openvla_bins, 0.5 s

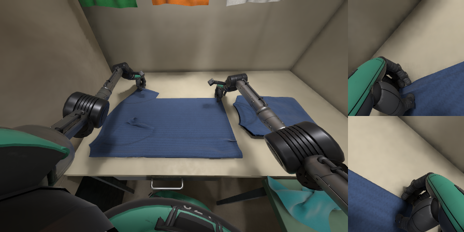R 270 -110 719, 2 64 77, 9 -77 64, 31, tips 15 24 124, 21 69 125, 4 71 125, -12 69 122, -28 72 109. L -221 -194 806, 3 64 77, -29 74 -60, 19, tips 16 -33 122, 21 -66 124, 4 -69 124, -12 -68 122, -28 -70 109. Base. Head 17 46. Camera 1341, -2 -64 -77

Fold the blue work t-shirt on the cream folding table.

128 132 125 128 128 128 37 128 134 128 128 122 128 128 122 128 128 123 128 128 123 128 126 132 124 128 128 128 0 128 120 125 128 136 126 128 136 127 128 134 128 128 135 128 128 128 128 128 128
